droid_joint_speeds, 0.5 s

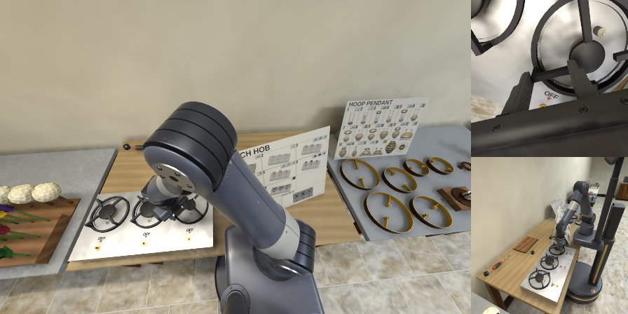R joints -64 40 100 0 40 19, 234 365 114, 0 0 -100, 71 -70 0, 50. Torso joints 581. Base. Camera 14 149 778, 59 -5 -81, -9 -100 0

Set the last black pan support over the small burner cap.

[0.00, 0.03, 0.00, 0.00, -0.04, -0.01, 0.64, 0.000, 0.000, 0.000, 0.000]
